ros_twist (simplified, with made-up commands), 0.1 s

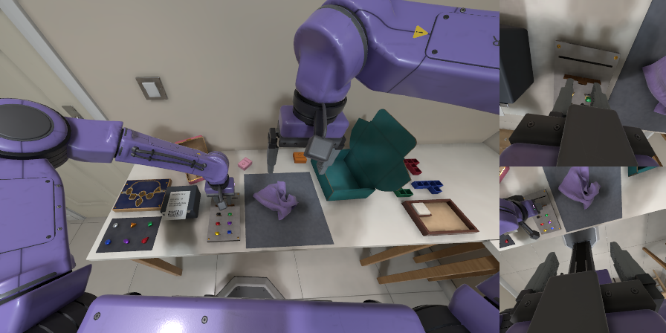R 347 -88 380, 0 0 -100, 0 -100 0, 94. L 430 110 60, 0 0 -100, 7 -100 0, 34. Base. Camera 126 2 645, 63 2 -78, 3 -100 0

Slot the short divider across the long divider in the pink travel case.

right_twist: {linear: {x: 0.000, y: 0.000, z: 0.000}, angular: {x: 0.00, y: 0.00, z: 0.00}}
right_gripper: {position: 0.094}
left_twist: {linear: {x: 0.000, y: -0.001, z: -0.057}, angular: {x: 0.00, y: 0.00, z: 0.00}}
left_gripper: {position: 0.027}
cmd_vel: {linear: {x: 0.000, y: 0.000}, angular: {z: 0.00}}
